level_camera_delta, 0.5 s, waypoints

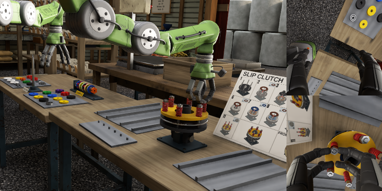R 227 273 1147, 0 100 -1, -67 -1 -74, 13, tips 18 -14 131, 18 15 131, -18 9 129, -18 -9 129. L -427 214 1585, 0 100 1, 46 -1 89, 126, tips 19 74 147, 18 -74 147, -18 -74 146, -18 74 147. Base. Camera 1250, 1 22 98, 100 -6 0

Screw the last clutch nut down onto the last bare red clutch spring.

R517501505500627499487t500501500i500498499m500503501r500497501 L500500500t500499501i500501500m500500500r500501499 B500500500
